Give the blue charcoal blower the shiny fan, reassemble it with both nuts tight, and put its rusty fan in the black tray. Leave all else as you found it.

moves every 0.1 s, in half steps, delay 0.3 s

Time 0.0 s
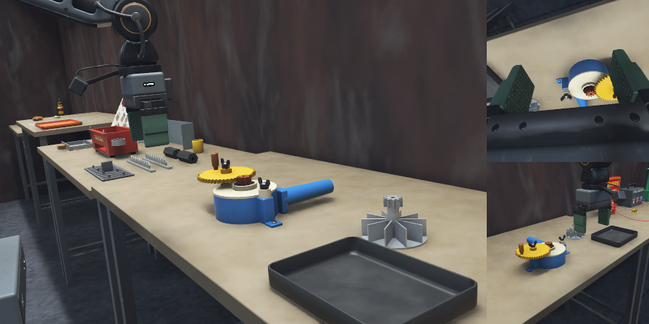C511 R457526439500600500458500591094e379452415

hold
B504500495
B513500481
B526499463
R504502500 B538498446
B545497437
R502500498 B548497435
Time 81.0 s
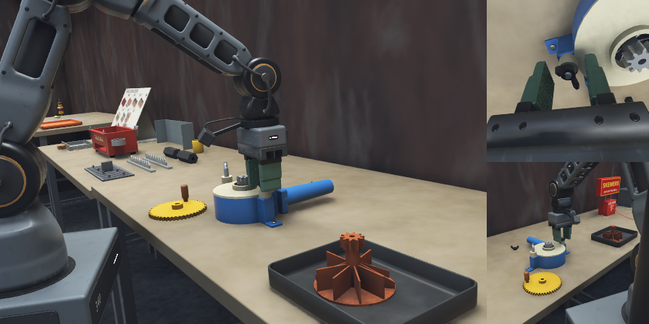C511 R505553450500600500458499591040e436459428

hold
R500500498
R500500498500506498500
R500500498500540500500
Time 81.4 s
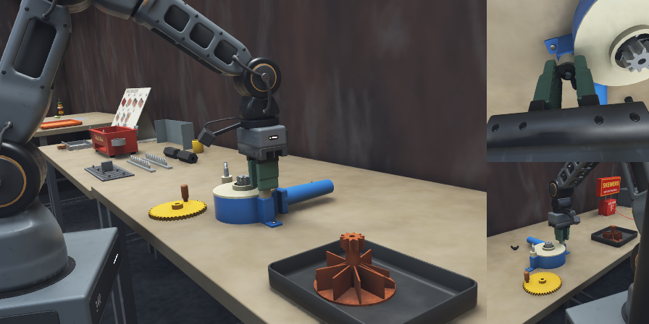C511 R505553450500600501458499591016e436459428

R500500498500576500500
R500500498500596500500
R500500498500600500500
R500500498500598500500
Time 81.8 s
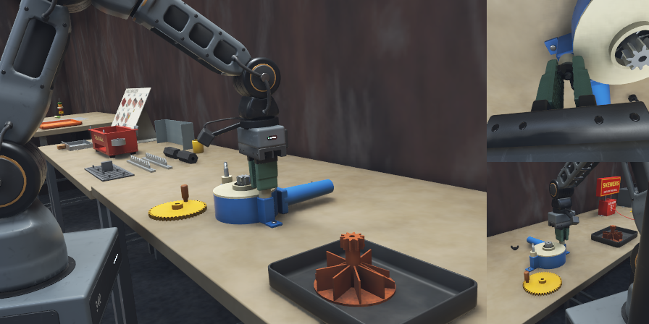C511 R505553450500600501476499597015e436459428

R500500498500598500500
R500500498500602500500
R500500498500598500500
R500500500500564500500
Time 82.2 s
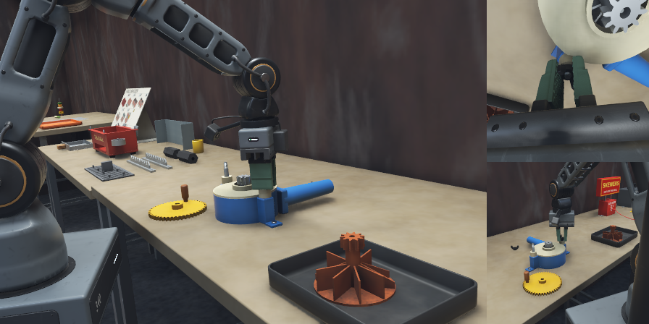C511 R505553450500600500544500590015e436459428

hold
R500500500500510500500
hold
R500500500500508500515
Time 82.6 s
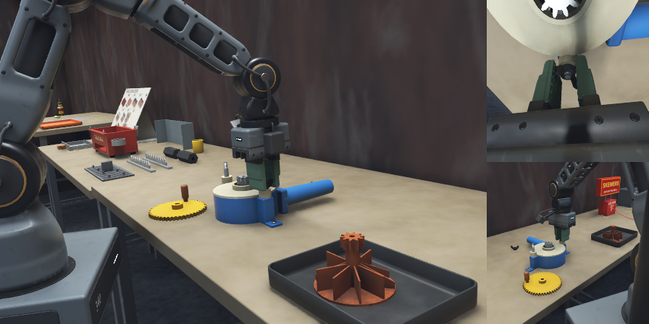C511 R505553450500600500583500556021e436459428

R500500500500506500500
hold
hold
hold
hold
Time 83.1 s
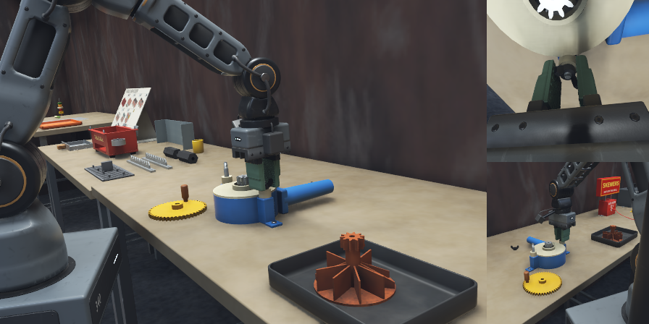C511 R505553450500600500584500555030e436459428

R500496500
R500478500500498500500
R494460504500494500500
R466462519500486500500
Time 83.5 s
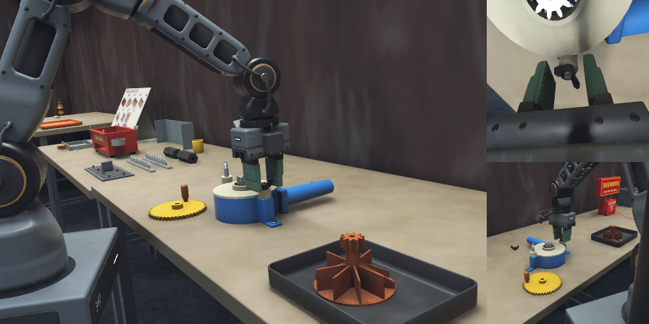C511 R505552450500600500585500553036e436459428

R437476537500476500500
R417488550500468500500
R409496554500464500500
R405502554500462502500
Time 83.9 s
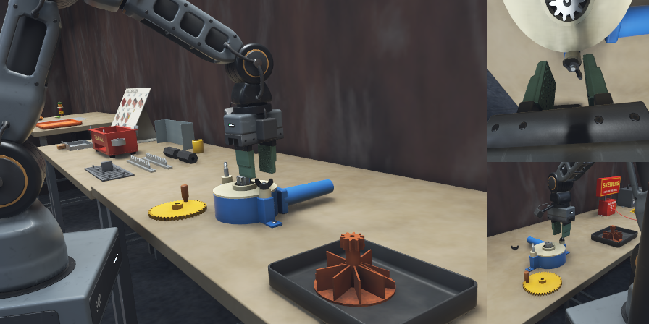C511 R498545454500600500579500562036e428456427

R405506554500462502500
R405510554500462500500
R405516556500462500500
R409526554500462502500
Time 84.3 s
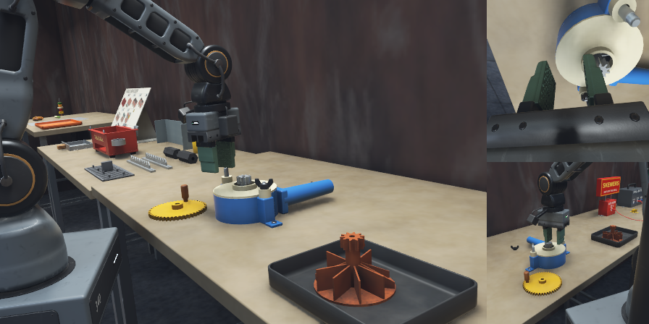C511 R479545466500600500559500580036e417453425

R417536550500464502500
R441542535502470502500
R464544521502478502500
R486530508
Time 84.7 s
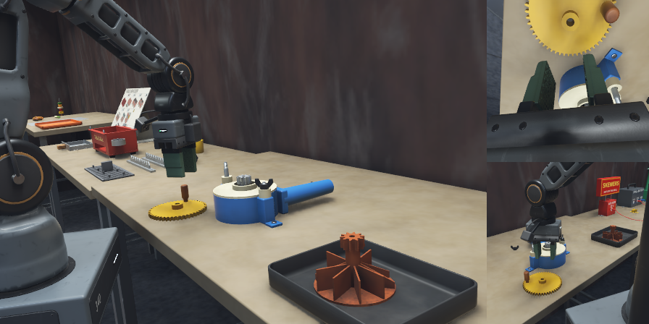C511 R460550477500600499536500593036e413452426

R496510504500496500500
hold
R500500500
R502506500
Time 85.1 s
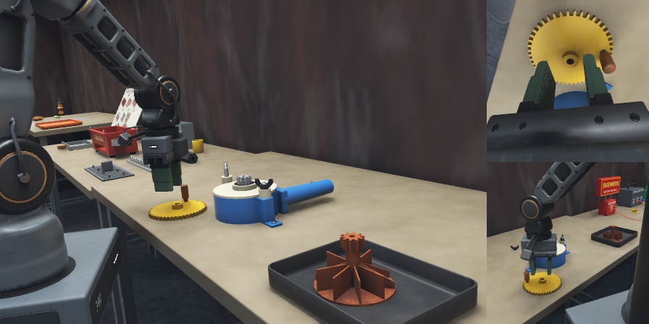C511 R456556480500600500526500597036e414453429

R512526496
R522546495
R520550496
R510538498
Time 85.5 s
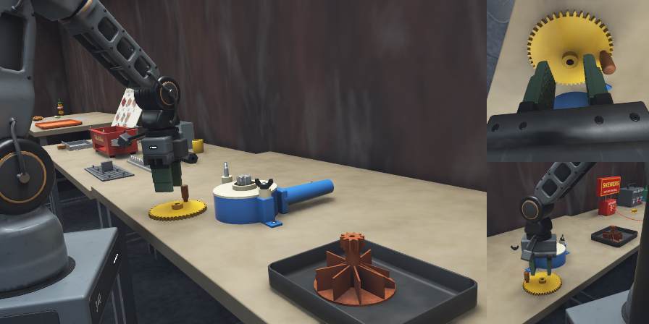C511 R456559480500600500526500597036e415453430

R502520500
hold
hold
R500500498500500500464
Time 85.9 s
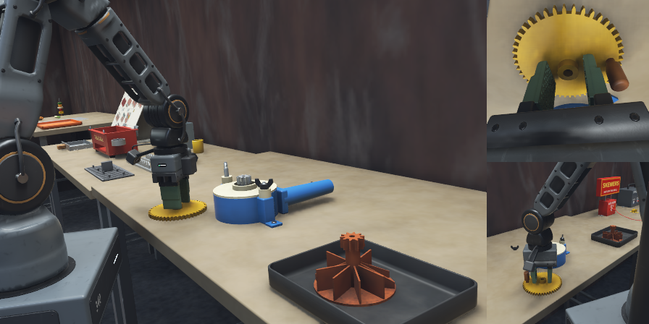C511 R459567479500600500526500597036e420455435

hold
R500500500
hold
hold
hold
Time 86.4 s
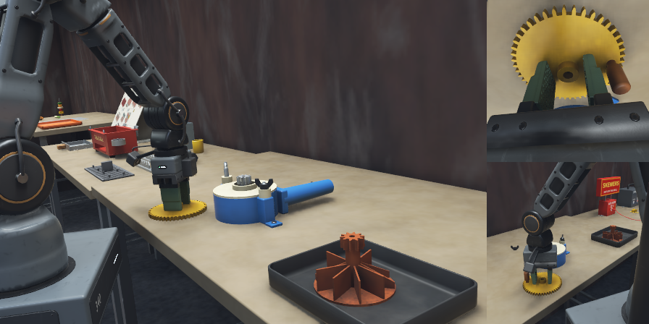C511 R459567479500600500526500597030e420455435

hold
hold
R502470500500486500500
R502440500500472500500
R506418500500464500500
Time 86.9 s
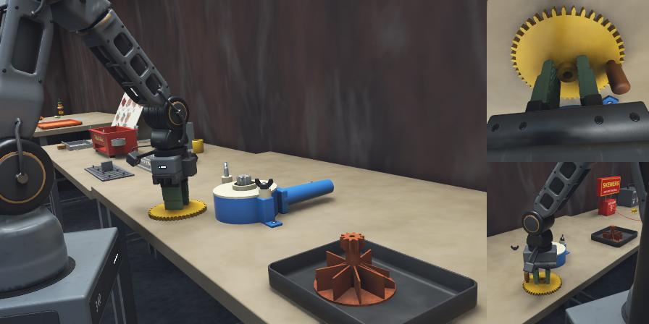C511 R459567479500600500526500597024e420455435

R514414502500462500500
R526416503500462500500
R538424503500462500500
R556444505500462500500
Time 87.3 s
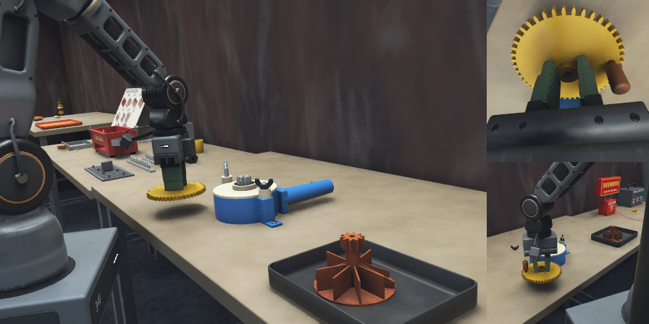C511 R461552479500600500502500600024e414453428

R572464506500460500500
R580484510500460500500
R580496510500462500500
R566506506500468498500
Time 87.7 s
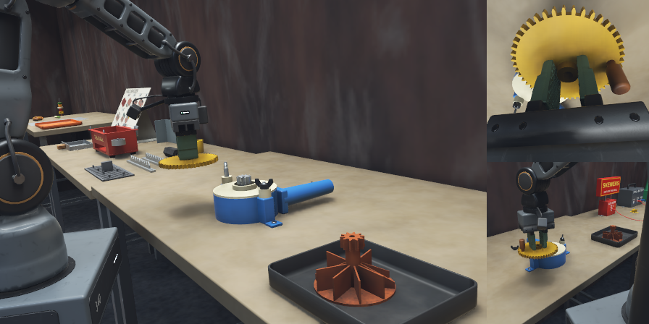C511 R472540480500600500473500596024e416453428

R546510503500476498500
R524508501500486498500
hold
R500498500500500500500
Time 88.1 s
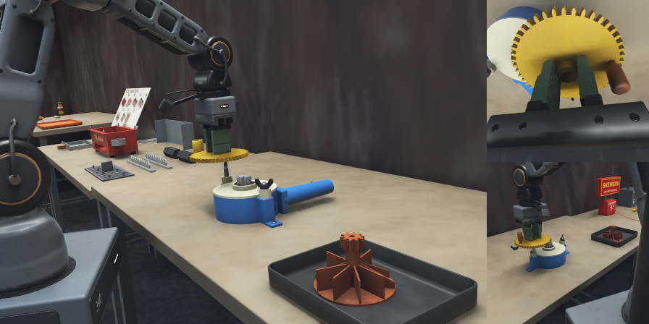C511 R486540481500600500451500587024e425456433

hold
R500498500
hold
R500502500
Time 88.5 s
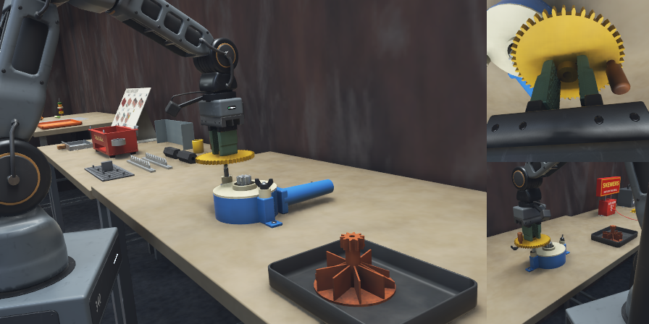C511 R487541481500600500449500586024e426456434

R500506500
R498510500
R498514500
R500518500
R500520500
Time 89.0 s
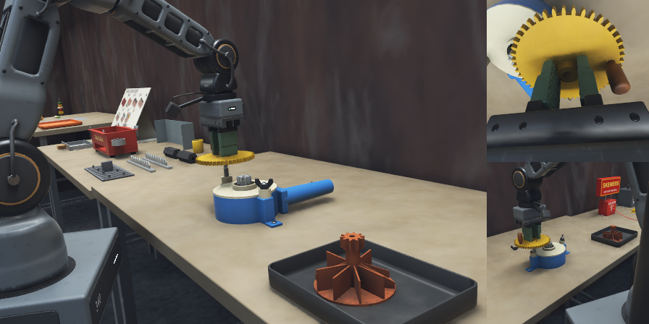C511 R487542481500600500450500586024e426456434

R500522500
R500524500
R500524500
R500520500
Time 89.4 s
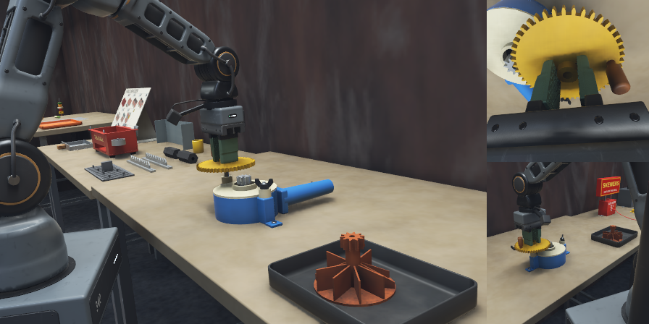C511 R487546481500600500450500586024e428457435

hold
hold
R500504500500500500514
hold
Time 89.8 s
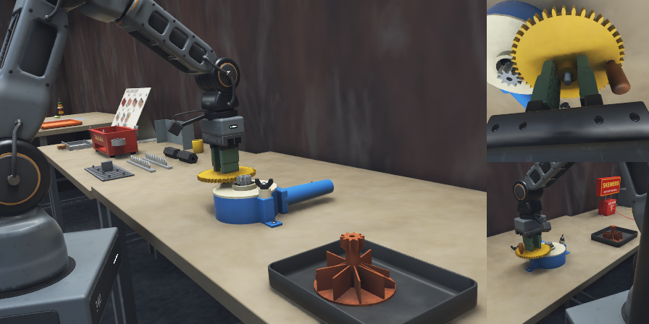C511 R487551482500600500450500586024e429458437

hold
hold
R500502500
hold
R500494500
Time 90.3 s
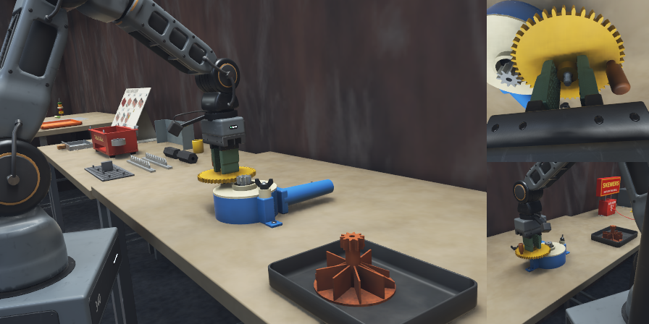C511 R487551482500600500450500586032e429458437

R500468500
R502442500
R514438502500496500500
R532452507500490500500
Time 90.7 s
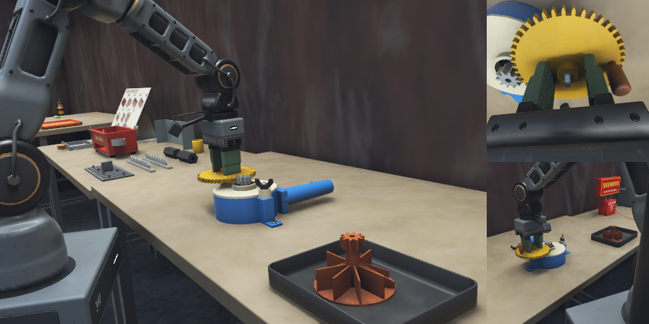C511 R487550482500600500450500586038e428457436

R564474517500484500500
R593492524500480500500
R607508530500476500500
R607516530500476500500
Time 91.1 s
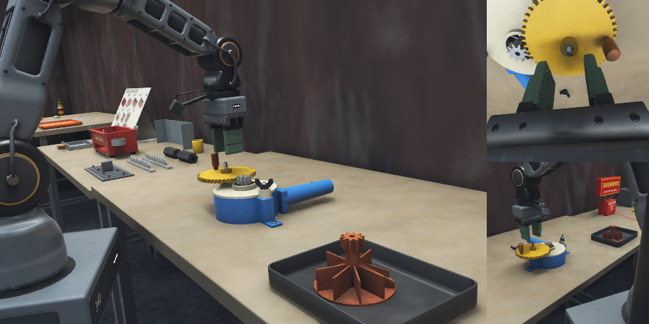C511 R492538483500600500445500584038e430458436

R605526528500476500500
R601540526500476500500
R587562522500476498500
R566578516500476498500
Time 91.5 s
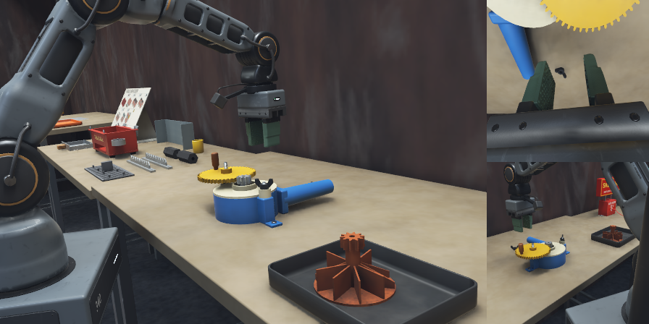C511 R514540488499600500432500573038e447470445

R538576511500480498500
R516564506500486500500
R504536502
hold
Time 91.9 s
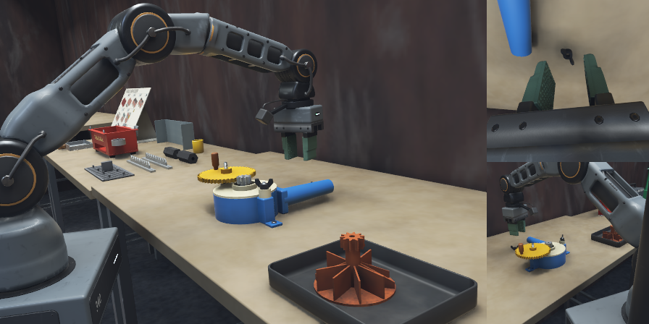C511 R530553492499600500420500560038e460485451

R500500500502500498500
hold
hold
R506522512
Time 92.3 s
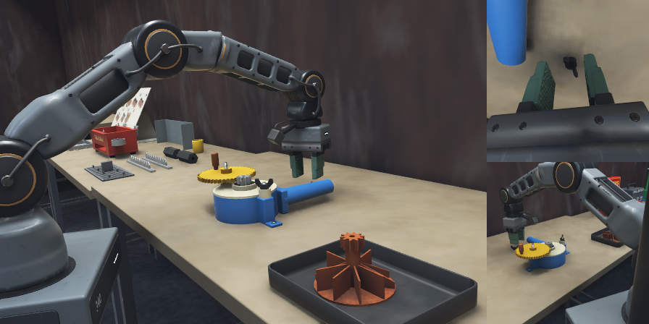C511 R531560493499600500418500557038e461487451

R513542524500498500500
R510548520
R504534510
R502518502
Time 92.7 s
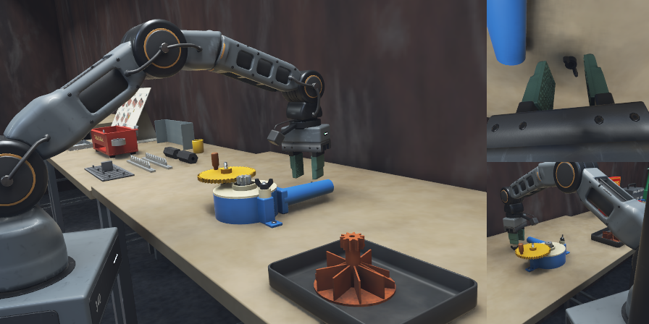C511 R532563494500600500418500557038e463491453

hold
hold
R500498498500500500462
hold
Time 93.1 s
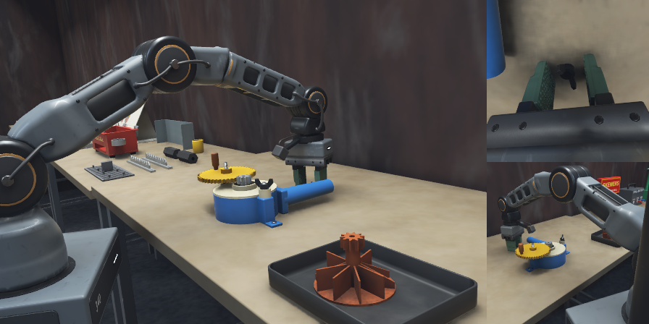C511 R533569496500600500417500556038e464494454

hold
hold
hold
hold
hold
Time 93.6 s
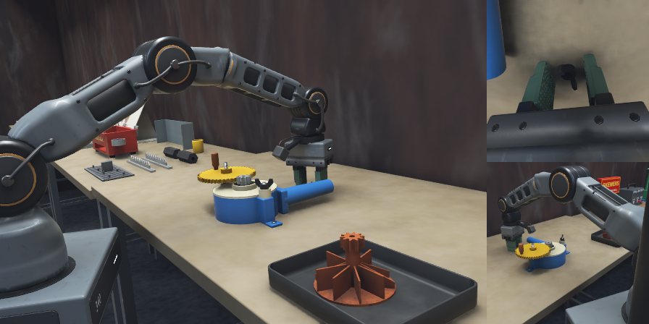C511 R533569496500600500417500556031e464494454

hold
hold
R500500502
hold
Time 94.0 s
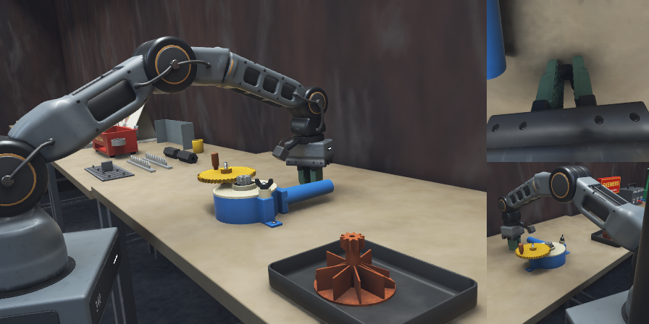C511 R533569496500600500417500556015e464494454

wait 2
R496472498500506500500
R490444496500510500500
R476422493500512500500
R462420487500516500500
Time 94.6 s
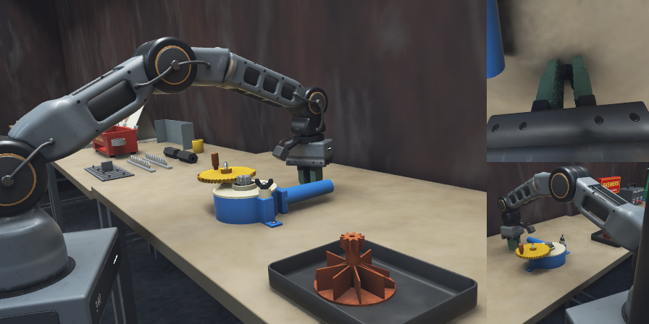C511 R533567496500600500418500558015e463493454

R444424479500518500500
R429436474500516502500
R419452472500516502500
R411464470498516500500
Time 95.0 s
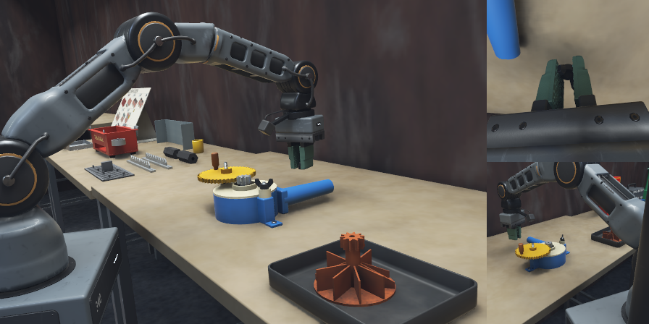C511 R525551494501600501425500566015e455480450

R407476470498516500500
R405484470500516502500
R407490470500516502500
R413496470500516502500
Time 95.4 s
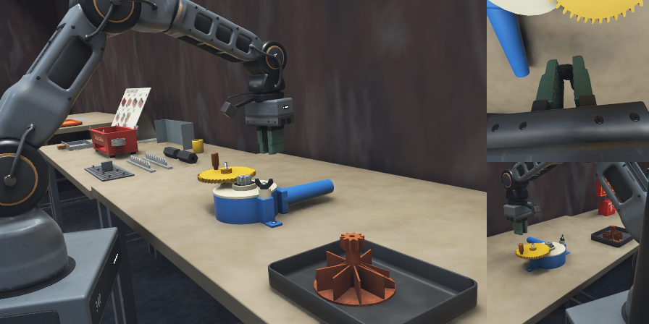C511 R507542488501600500433501575015e440465442

R433506478500512502500
R458512487500508502500
R480510494
R492504498500502500500
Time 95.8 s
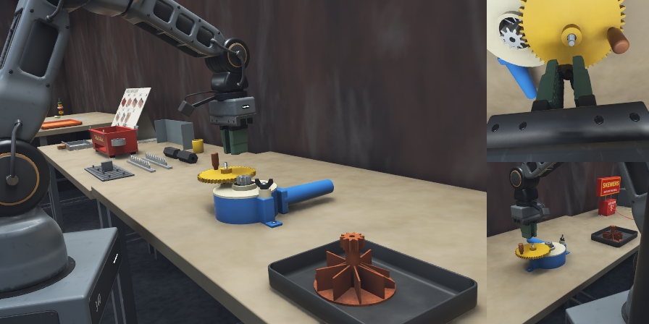C511 R489542482500600501442500581015e428457435

hold
hold
R502504500
R500506498
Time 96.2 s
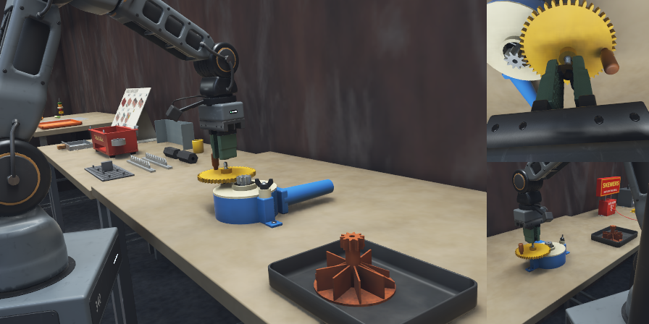C511 R487543482500600500444500583015e426456434

R500512498
R500516498
R500518498
R500520500
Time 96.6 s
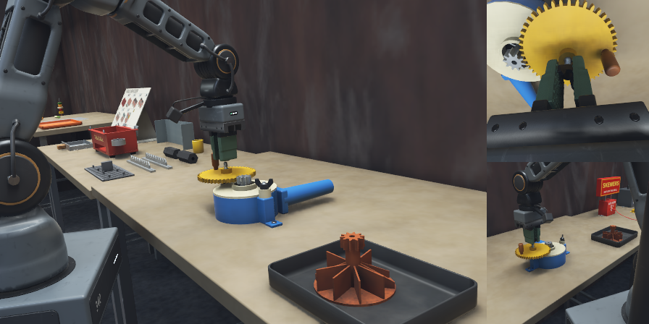C511 R487544481500600501444500583015e427457435

R502512500
hold
hold
R502506500500538500500
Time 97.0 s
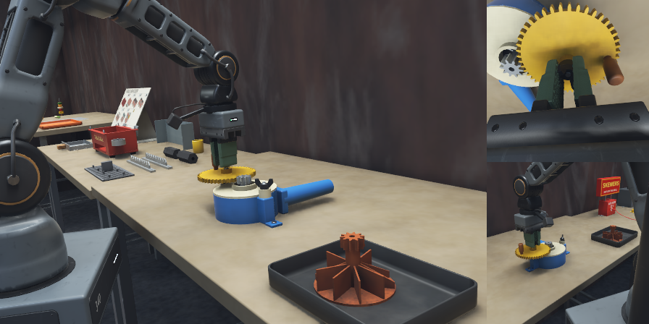C511 R487547481500600501444499583015e427457435

R502506500500578500500
R502506500500596500500
R502506500500590500525
R502506500500558500500
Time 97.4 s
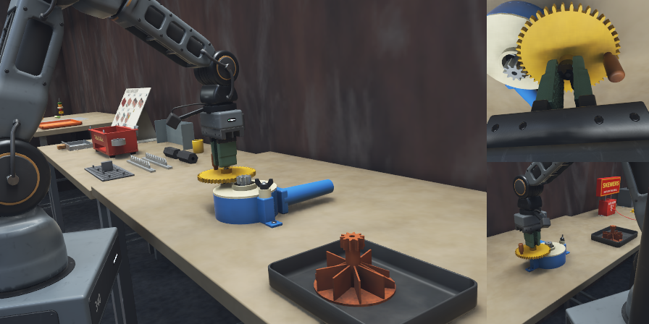C511 R487547481500600501468499595015e427457435

hold
hold
hold
hold
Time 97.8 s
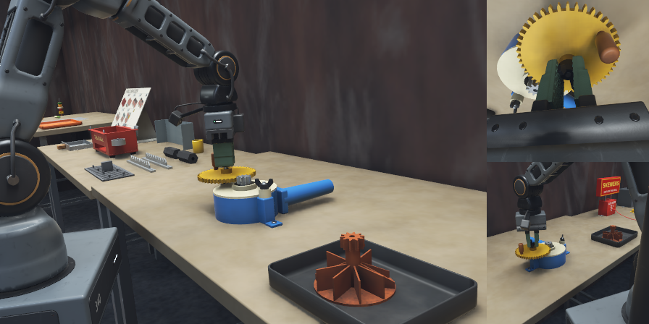C511 R487547481500600501510499600015e427457435

hold
hold
R504498498
R526490487500494500500
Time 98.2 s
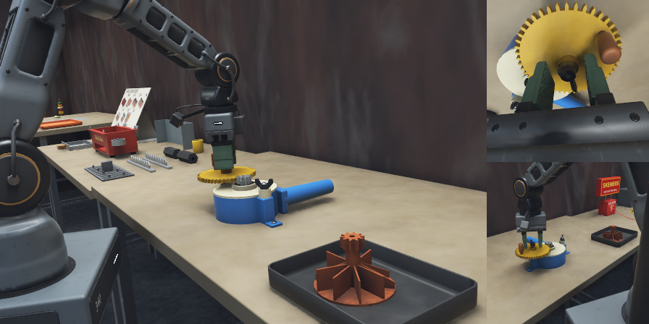C511 R487548481500600500510500600040e428457435

R547484475500488500500
R545488467500486500500
R525496465500486500500
R495500466498486500500
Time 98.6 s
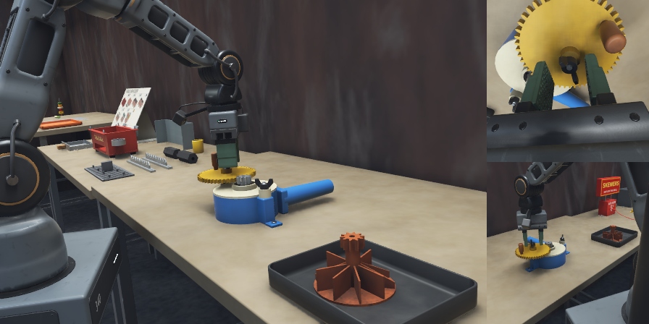C511 R492546479500600500506500600040e430458435

R471500467498486500500
R449500477500484500500
R440500489500484500500
R440500503500484500500
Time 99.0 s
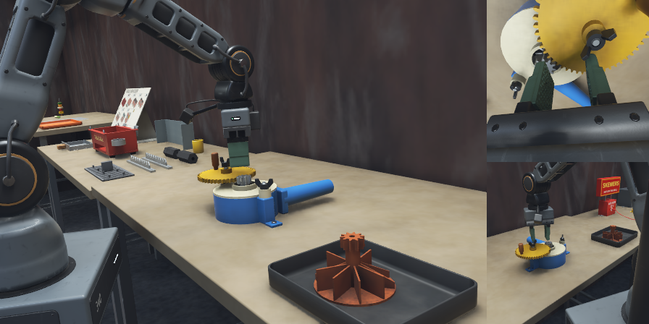C511 R492545472500600500495500600041e428456432

R454500517500486500500
R479500529500486500500
R503500536500484500500
R529500537500484500500
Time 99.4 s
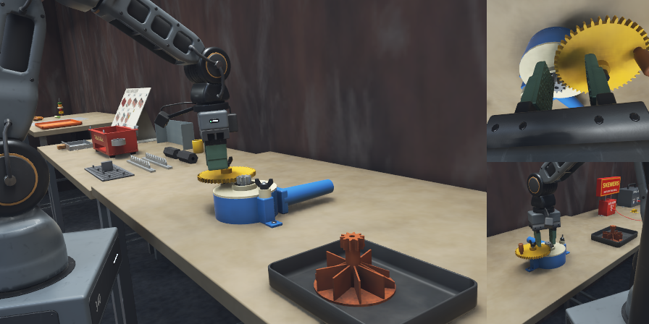C511 R481545472500600500484500599040e421454429

R551500535500486500500
R565500525500486500500
R568502510500486500500
R552500493500486500500
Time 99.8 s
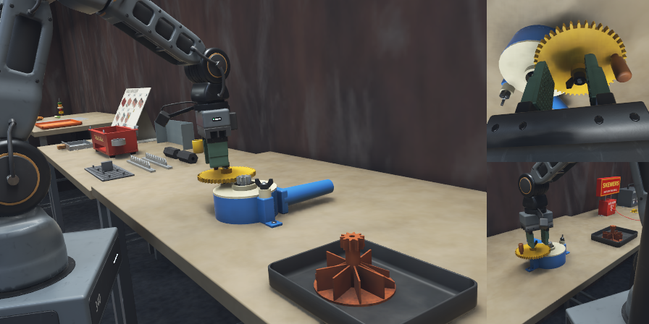C511 R485545479500600500473500596040e426456434

R536500479502486500500
R509500466502486500500
R485500458500484500500
R461500461498484498500
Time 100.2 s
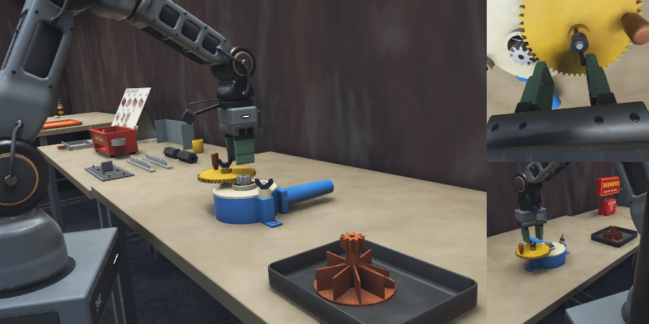C511 R496545479500600500463500593041e433459436

R447500467498486500500
R444500479500486500500
R452500497500484500500
R468500519500484500500
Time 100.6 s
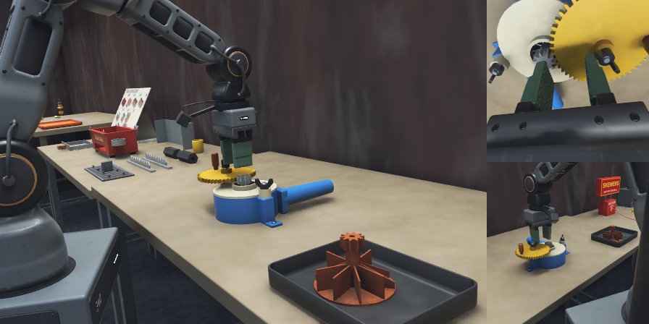C511 R490546471500600500453500588040e426456431

R489500534500486502500
R513500546500486502500
R533502551500484500500
R551502547500484500500
